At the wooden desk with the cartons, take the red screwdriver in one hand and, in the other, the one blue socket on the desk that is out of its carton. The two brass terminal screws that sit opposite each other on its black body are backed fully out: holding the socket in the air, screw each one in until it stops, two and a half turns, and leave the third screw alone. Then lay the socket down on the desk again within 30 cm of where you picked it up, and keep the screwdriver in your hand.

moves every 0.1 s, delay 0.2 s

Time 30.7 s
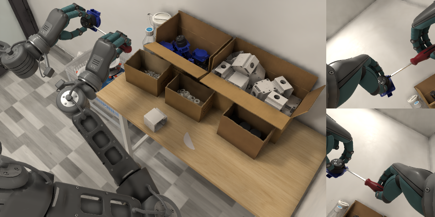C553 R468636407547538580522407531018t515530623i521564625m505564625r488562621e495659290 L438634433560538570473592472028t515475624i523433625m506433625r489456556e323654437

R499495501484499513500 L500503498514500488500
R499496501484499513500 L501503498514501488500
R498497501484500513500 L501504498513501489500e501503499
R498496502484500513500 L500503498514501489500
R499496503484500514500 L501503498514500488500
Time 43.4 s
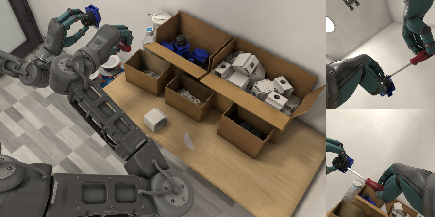C553 R468635407531575558543434562018t515531623i521564625m504564625r488562621e501647301 L438635433568499573499600503027t515475624i523433625m506433625r489456556e321657434

R500497502484500513500 L502503499513500488500t504478494
R500497503484500513500 L502503499514501488500t505477494i499511497m500510497
R500498503484499513500 L502504500514501488500t505477493
R500499503485499514500 L502503499514500488500m500510496
R500499503485500514500 L502503499514500488500t504478494
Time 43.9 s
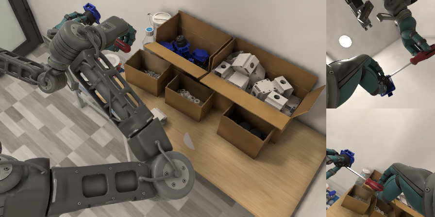C553 R468634407512593535555465576018t515531623i521564625m504564625r488562621e501642311 L438635433565468569519595527027t515475624i523433625m506433625r489456556e326658434

R500499503484500513500e497489519 L503503499514500488500
R500500503484499513500e502481514 L503503500514501489500
R501500503484499513500e506474509 L503503500514501489500t504479494i498510497m500509497
R501500503484499514500e506470508 L503503500514501488500
R500499503486500513500e505472506 L503502500513500489500
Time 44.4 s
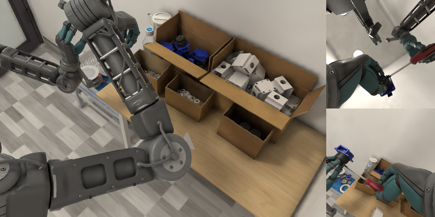C553 R468634407489599508559500581018t515531623i521564625m504564625r488562621e500637319 L438636433555440557537580548027t515475624i524433625m506433625r489456556e335660434

R500499502491500508500 L502501500508500493500
hold
hold
L501500498
R500500500 Lt504478494
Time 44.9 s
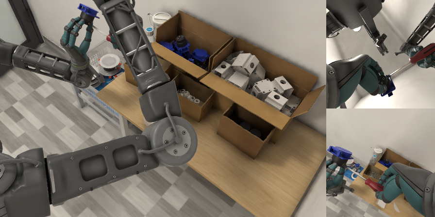C553 R468634408473596489557525578018t515531623i521564625m504564625r488562621e502627322 L438636433546424546547564560027t515475624i523433625m506433625r489456556e343660433

R505500495e506492490
R510500491501499500500e510489481
R510499492506499495500e510493478 L500498498495501504500
R505499496512498490500e507500480 L500497498488501509500
R500499498517499486500t502528488i499482493 L498497499484501513500
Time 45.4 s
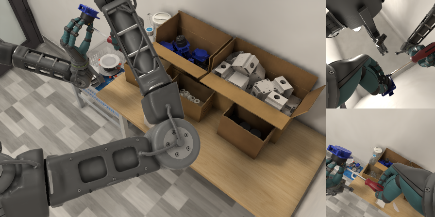C553 R470634406473596490557524579018t515531623i521564625m504564625r488562621e504625318 L438636433546424546547564560027t517475624i523432625m506433625r489456556e343660433

R498499498521500483500 L497497499482500515500
R498500497524500480500 L498496498480500517500t500479494
R497501496525500478500e502518475 L499494498478500519500
R497502496527500477500e500520473 L498494500476500520500e474494503
R497503497528499477500e499520471 L498494501475500521500
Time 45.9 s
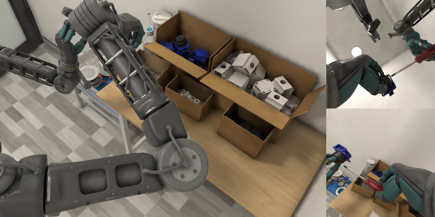C553 R472634405499598520557484581018t515531623i520564625m504564625r488562621e507627307 L439635433560451563531587538027t517475624i523432625m506433625r489456556e331660433

R498503497528499476500 L500494500476500521500
R498504497527500477500 L501494500477500520500
R498505497526500478500e493521480 L501494501477500519500
R499505498526500478500e493519482 L501495502477500519500
R500505499526500478500e492519486 L501495502478500519500e507489508
